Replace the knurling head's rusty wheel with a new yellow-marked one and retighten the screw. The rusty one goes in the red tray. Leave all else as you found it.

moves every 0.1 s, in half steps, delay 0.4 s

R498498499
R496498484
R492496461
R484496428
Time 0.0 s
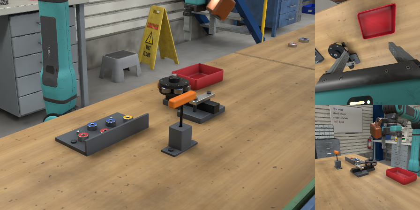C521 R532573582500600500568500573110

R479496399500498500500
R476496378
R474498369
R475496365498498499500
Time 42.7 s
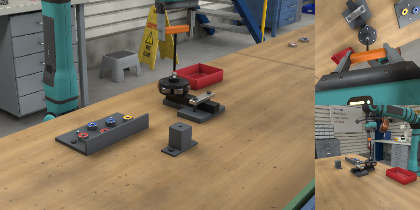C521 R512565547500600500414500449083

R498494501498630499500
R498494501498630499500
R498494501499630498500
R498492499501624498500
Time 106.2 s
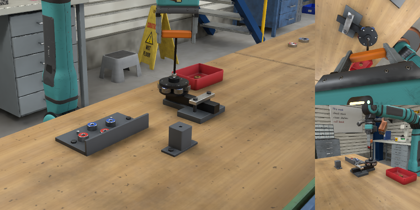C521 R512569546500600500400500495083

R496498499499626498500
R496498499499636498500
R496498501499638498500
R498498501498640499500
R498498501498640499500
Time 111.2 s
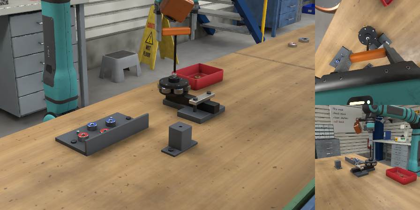C521 R512567547500600500597500526083

R500496500500362500500
R500496500500362500500
R500498500502362501500
R500498500502362501500
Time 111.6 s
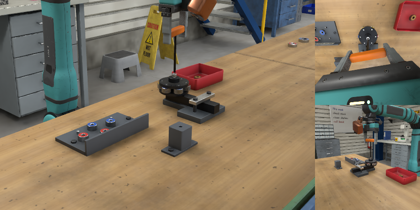C521 R512567547500600500539500592083

R502498501502362501500
R501498502501362498500
R501498502501362498500
R499498502500368500500
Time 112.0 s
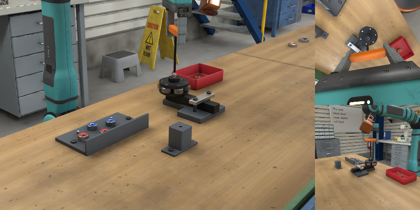C521 R512567546500600500461500592083

R499502502500406500500
R499506502
R498510501500482500500
R498510501
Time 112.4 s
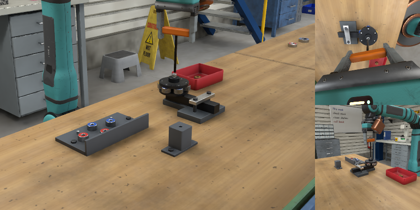C521 R512567546500600500407500536083

hold
hold
R499500502
hold
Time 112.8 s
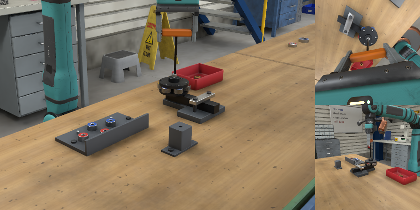C521 R513568546500600500400500496083

hold
hold
R498498499500544500500
R498498499500590500500
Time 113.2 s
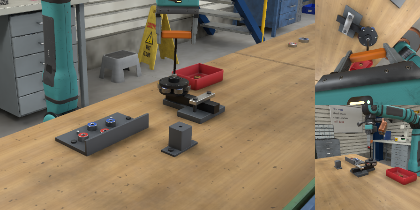C521 R512569547500600500400500495083

R498498499498626499500
R496498501499636498500
R496498501499638498500
R496498501499640498500
R498498501498640499500
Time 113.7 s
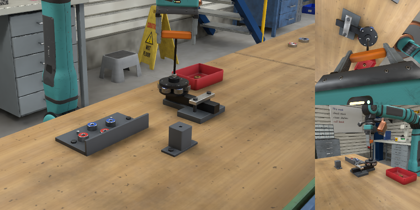C521 R512570546499600501401499515083

R498498501498640499500
R498498501498640499500
R498498501499640498500
R498498501499640498500
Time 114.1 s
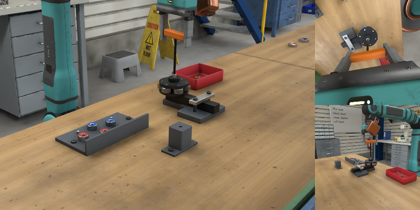C521 R512570546500600501442500581083

R499498504498640499500
R499498504498642499500
R499498504498642499500
R499498502498640499500
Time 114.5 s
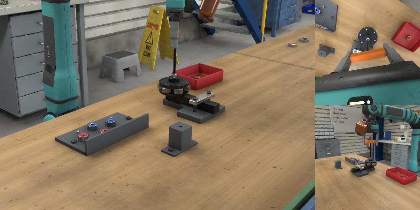C521 R512570546500600501520499598083

R501498502498640499500
R501498502498640499500
R501498502498640499500
R501498502498640499500
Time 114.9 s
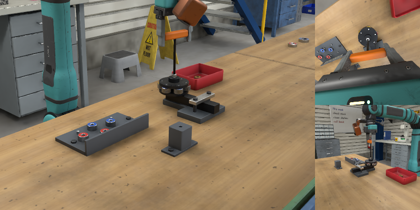C521 R511570547500600500585500552083

R502498501498640499500
R502498501498642499500
R502498501498642499500
R500498500498640499500
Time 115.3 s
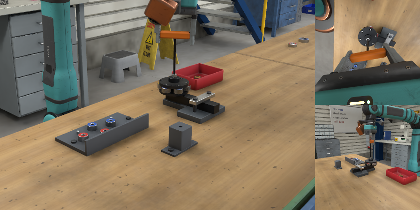C521 R512570547500600500597500474083

R501498498499640498500
R501498498499640498500
R501498498500634500500
R501498498500596500500
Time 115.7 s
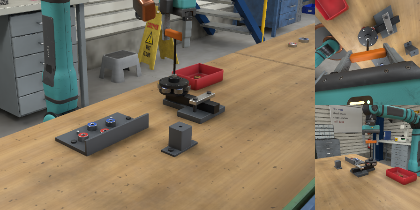C521 R512570547500600500556500417083

hold
R498498499499518498500
hold
hold
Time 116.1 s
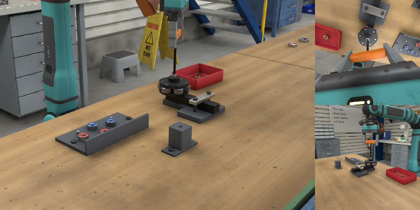C521 R512570547500600500468500405083

hold
R499488502498490499500
R499480502498474499500
R499480502498438499500
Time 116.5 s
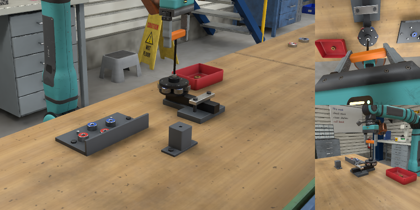C521 R512570547500600501448501415083

R498488501498402499500
R497494503500376500500
R497498503500366500500
R495498503500364500500
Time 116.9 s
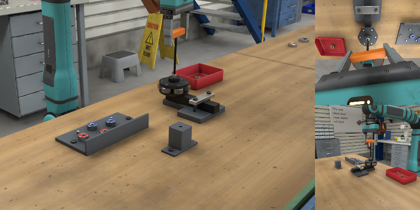C521 R513568547500600500455500411083

R495498503500364500500
R496496501498364499500
R496498501498362499500
R496498501498362499500
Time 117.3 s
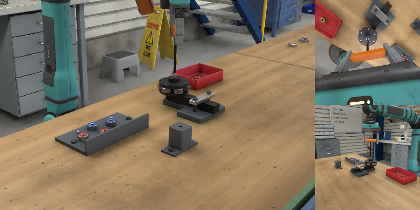C521 R512568547500600500523500403083

R496498501500362500500
R498496499500362500500
R498496499500362500500
R498498499500362500500
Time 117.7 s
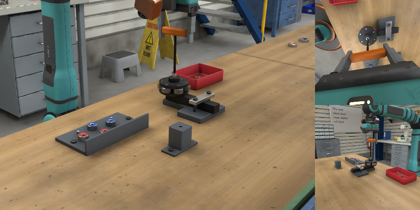C521 R512568547500600500586500448083

R498498499500362500500
R498498499501362498500
R498498499501362498500
R498498499501362498500
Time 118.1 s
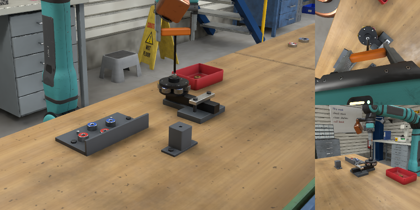C521 R512567547500600500597500526083

R500498500500362500500
R500496500500362500500
R500496500500362500500
R500496500500362500500
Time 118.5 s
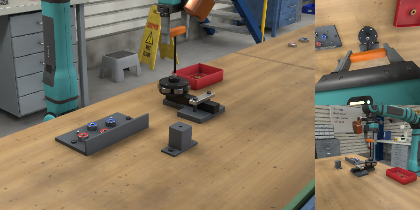C521 R512568547500600500548500588083

R500498500500362500500
R502498501502362501500
R501498502502362501500
R501498502502362501500
